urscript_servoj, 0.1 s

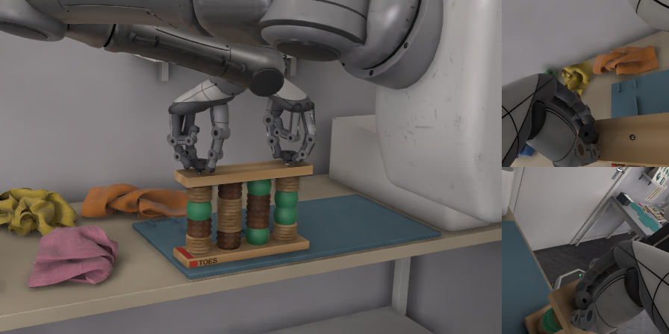R joints 104 17 -125 59 -38 94 9, 578 -26 984, 0 0 -100, -85 -52 0, 24, tips 15 31 135, 26 70 136, 7 72 136, -11 43 71. L joints 78 51 -90 130 46 -97 128, 577 141 983, 0 0 -100, -88 -48 0, 25, tips 15 -29 134, 25 -70 135, 7 -71 136, -11 -43 71. Torso joints 763. Base. Camera -527 632 1288, 86 -45 -25, -46 -89 3
servoj([1.8207, 0.3050, -2.1835, 1.0270, -0.6641, 1.6356, 0.1573]) # right
rq_move(196) # right
set_thumb([0.015, 0.031, 0.135]) # right
set_index([0.026, 0.070, 0.136]) # right
set_middle([0.007, 0.072, 0.136]) # right
set_ring([-0.011, 0.043, 0.071]) # right
servoj([1.3614, 0.8920, -1.5751, 2.2746, 0.8042, -1.6889, 2.2257]) # left
rq_move(194) # left
set_thumb([0.015, -0.029, 0.134]) # left
set_index([0.025, -0.070, 0.135]) # left
set_middle([0.007, -0.071, 0.136]) # left
set_ring([-0.011, -0.043, 0.071]) # left
set_torso([0.763])
set_base([0.000, 0.000, 0.0000])

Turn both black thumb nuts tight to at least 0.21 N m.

servoj([1.7776, 0.3629, -2.1703, 1.0271, -0.5285, 1.5832, 0.4110]) # right
rq_move(235) # right
set_thumb([0.016, 0.044, 0.131]) # right
set_index([0.025, 0.065, 0.134]) # right
set_middle([0.006, 0.067, 0.134]) # right
set_ring([-0.011, 0.043, 0.068]) # right
servoj([1.3591, 0.9956, -1.6299, 2.3125, 0.6611, -1.4304, 1.9324]) # left
rq_move(236) # left
set_thumb([0.016, -0.043, 0.131]) # left
set_index([0.024, -0.066, 0.134]) # left
set_middle([0.007, -0.067, 0.134]) # left
set_ring([-0.011, -0.043, 0.068]) # left
set_base([0.000, 0.000, 0.0003])
